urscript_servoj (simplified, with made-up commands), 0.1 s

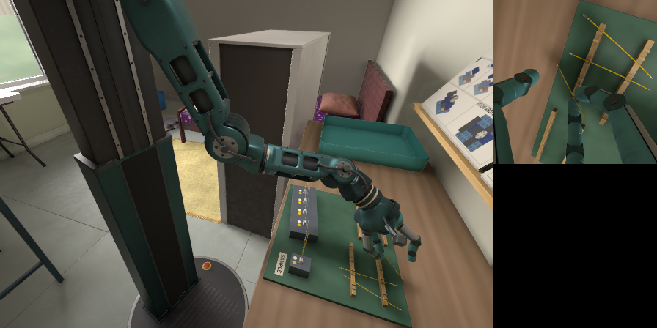R joints -32 18 62 -50 -30 -121, 563 219 77, 37 4 -93, -92 -9 -38, 34, tips 0 -59 152, 7 4 153, -8 4 153. Torso joints 824. Base. Camera 485 -271 572, -47 68 -55, 82 58 2
servoj([-0.5511, 0.3091, 1.0890, -0.8720, -0.5294, -2.1193])
rq_move(196)
set_thumb([0.000, -0.059, 0.152])
set_index([0.007, 0.004, 0.153])
set_middle([-0.008, 0.004, 0.153])
set_torso([0.824])
set_base([0.000, 0.000, 0.0000])

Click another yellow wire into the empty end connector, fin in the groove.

servoj([-0.5457, 0.3148, 1.0950, -0.8821, -0.5206, -2.1137])
set_index([0.008, 0.005, 0.153])
set_middle([-0.008, 0.005, 0.153])
